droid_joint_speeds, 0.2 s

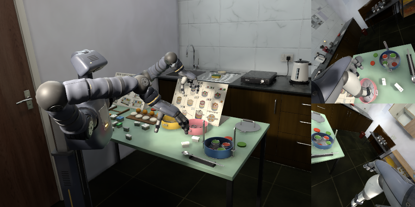R joints -6 130 26 121 105 -56 50, 464 -267 324, 0 0 -100, 100 0 0, 96, tips 15 -12 123, 21 106 124, 4 106 125, -13 107 122, -28 104 102. L joints 99 47 -67 100 72 -96 48, 570 222 327, -1 0 -100, -100 0 1, 41, tips 15 -9 124, 15 -85 125, 6 -44 74, -10 -40 66, -21 -39 60. Torso joints 629. Base. Camera 493 -1189 764, -8 94 -33, 100 7 -7

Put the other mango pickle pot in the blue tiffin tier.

[0.00, 0.01, 0.01, 0.00, 0.00, 0.00, 0.01, 0.00, 0.000, 0.000, 0.000, 0.000, 0.000, 0.000, 0.000, 0.000, 0.000, 0.000, 0.000, 0.000, 0.000, 0.000, 0.000, 0.00, 0.01, 0.00, 0.00, 0.00, 0.00, 0.00, 0.58, 0.000, 0.000, 0.000, 0.000, 0.000, 0.000, 0.000, 0.000, 0.000, 0.000, 0.000, 0.000, 0.000, 0.000, 0.000, 0.000, -0.103, -0.006, 0.58]
